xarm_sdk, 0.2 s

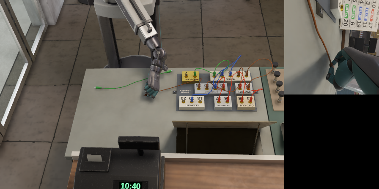R 596 220 15, 32 -65 -69, 90 44 0, 0, tips 18 38 103, 18 61 104, 7 32 71, -8 28 65, -17 31 57. Base. Camera 1809 494 1484, -63 -15 -76, -13 99 -9
arm.set_servo_cartesian([595.8, 219.7, 14.7, -179.9, 46.7, 116.2])
arm.set_gripper_position(0)
arm.move_thumb(17.7, 38.2, 103.3)
arm.move_index(18.5, 60.8, 104.3)
arm.move_middle(6.6, 32.3, 71.1)
arm.move_ring(-7.7, 28.3, 65.5)
arm.move_little(-16.8, 30.8, 57.1)
base.move(0.0, 0.0, 0.0)

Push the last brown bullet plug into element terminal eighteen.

arm.set_servo_cartesian([595.8, 219.4, 14.2, -179.9, 46.8, 116.2])
arm.move_thumb(18.8, 43.2, 101.3)
arm.move_index(19.6, 55.8, 102.3)
arm.move_middle(6.6, 32.6, 70.1)
arm.move_ring(-7.8, 28.3, 63.4)
arm.move_little(-16.7, 31.1, 57.5)
base.move(0.1, 0.1, 0.0)
